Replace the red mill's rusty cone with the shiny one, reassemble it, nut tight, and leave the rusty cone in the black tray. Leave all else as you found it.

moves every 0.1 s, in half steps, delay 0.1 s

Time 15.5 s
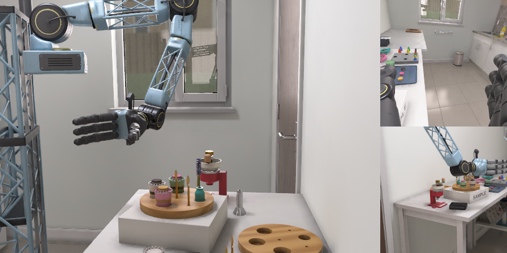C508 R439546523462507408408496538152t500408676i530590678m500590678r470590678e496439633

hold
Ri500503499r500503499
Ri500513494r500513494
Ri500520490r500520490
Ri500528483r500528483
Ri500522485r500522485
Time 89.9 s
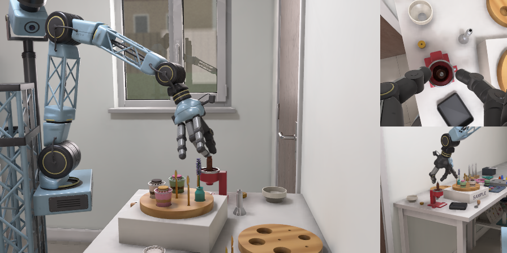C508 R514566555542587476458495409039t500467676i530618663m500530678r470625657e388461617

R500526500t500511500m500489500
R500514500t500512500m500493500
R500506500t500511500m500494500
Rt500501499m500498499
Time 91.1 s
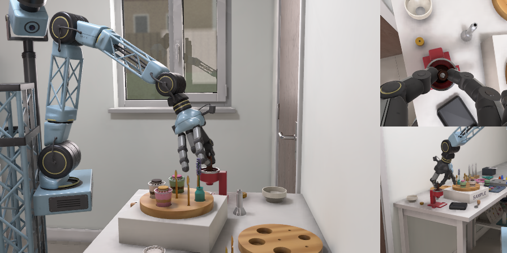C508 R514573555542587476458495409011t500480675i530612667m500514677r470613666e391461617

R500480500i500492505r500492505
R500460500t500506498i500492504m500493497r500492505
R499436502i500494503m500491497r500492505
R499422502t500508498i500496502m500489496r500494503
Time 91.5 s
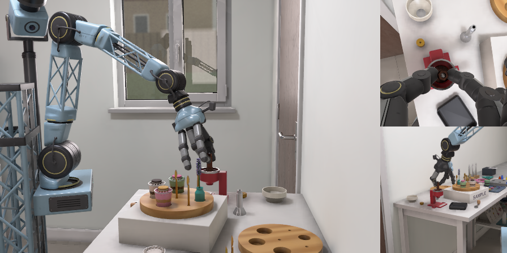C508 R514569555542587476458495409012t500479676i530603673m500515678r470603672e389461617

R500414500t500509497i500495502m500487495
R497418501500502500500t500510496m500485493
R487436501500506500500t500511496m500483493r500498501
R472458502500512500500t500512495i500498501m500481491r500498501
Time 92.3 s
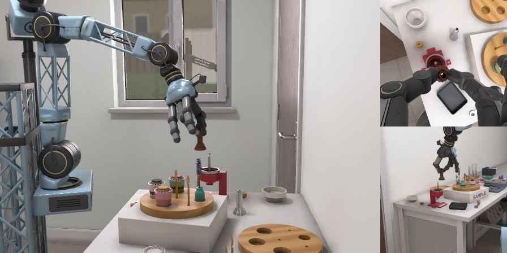C508 R504549555539587470447495415011t500481675i530595676m500515677r470596676e373460617

R417578504501532503500
R423584506501532503500
R433586505499530502500
R446584504499528502500
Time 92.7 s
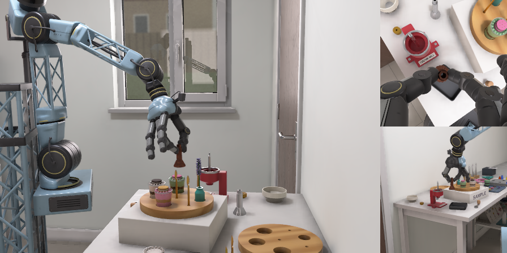C508 R488564556532587462430495429011t500481675i530594676m500515678r470595676e365460618

R464574502502524501500
R480558501502518501500
R492532502
hold
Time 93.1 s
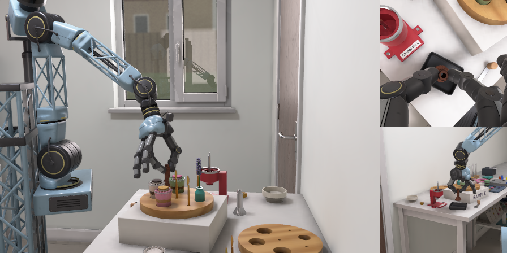C508 R479580556525587458419495442011t500481675i530594676m500515678r470595676e369460619

hold
hold
R500522500
R499542502
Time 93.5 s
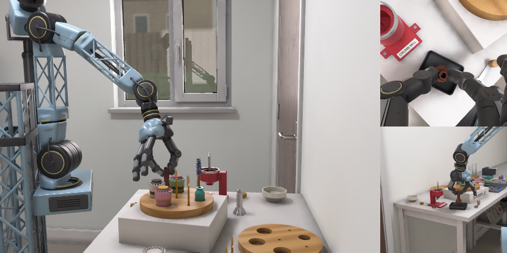C508 R479581557524587458418495443011t500481675i530594677m500515678r470595676e369460619

R499546502500502500500
R499530502t500509497m500485494
R500520500t500503499m500495498
R500514500t500499500m500501500
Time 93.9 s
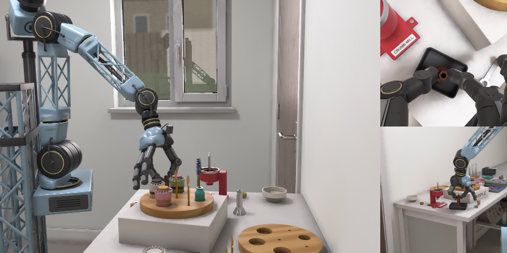C508 R479589557524587457418495443011t500481675i530594677m500515678r470595676e375460618

R498508499
Rt500499500
Rt500499500m500500499
Rt500497500m500503500
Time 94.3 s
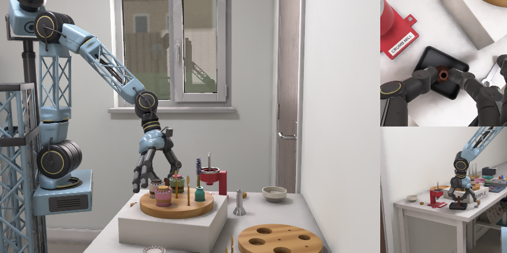C508 R479591557524587457418495443014t500479676i530594677m500517678r470595676e376460618

Rt500492500i500510495m500509500r500510495
R502490501t500489500i500519490m500512500r500517491
R502470501t500490500i500523486m500511500r500517490
R500450500500496500500t500494500r500516489
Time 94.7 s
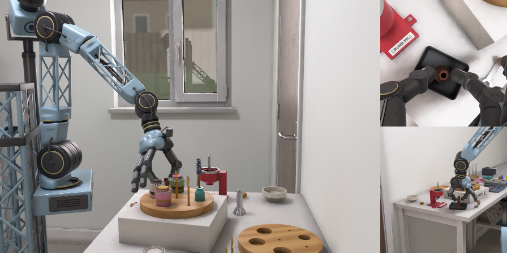C508 R479591557524587457418495443028t500473676i530603672m500524678r470603672e376460618

R501436498502492501500t500498500i500510492r500514489
R507426493502484501500i500508493r500511492
R519416486503474502500r500507495
R527410478505466503500
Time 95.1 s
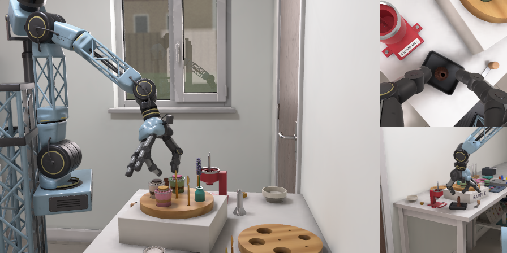C508 R480578556526588459421495438040t500467676i530621660m500530678r470621660e367460619

R539408471504462505500
R549414463504462505500i500501499r500500499
R558420457504462505500
R566428453504462505500r500503497
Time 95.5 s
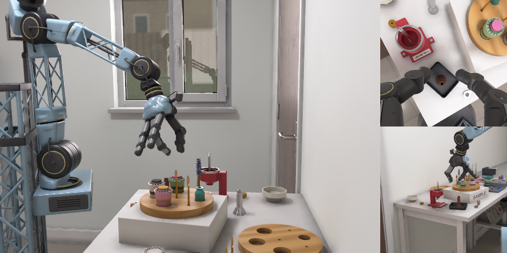C508 R487560551532590469439495421040t500467676i530624657m500531678r470623659e365460617

R571434449502460504500
R576444445502460504500r500505496
R579456440502462504500r500505496
R582474440501462503500r500503497
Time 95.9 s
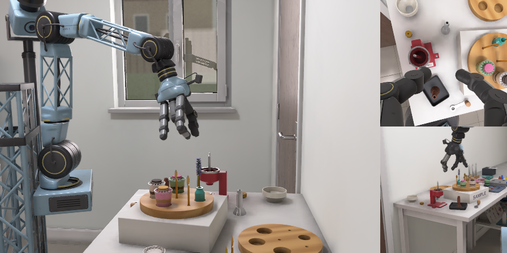C508 R501546541535592481463495407040t500467676i530625657m500531678r470622659e381460615

R584494441501462503500
R579514440501462503500
R574542444499464504500r500503497
R563566454499464504500
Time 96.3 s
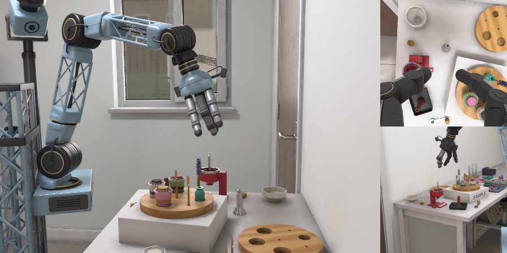C508 R518544529535593492490495401040t500467676i530625657m500531678r470622659e407465610

R548586465499462504500
R532596474498462503500e576538470
R519598484498466503500e566534482
R512588493498470503500e554530488
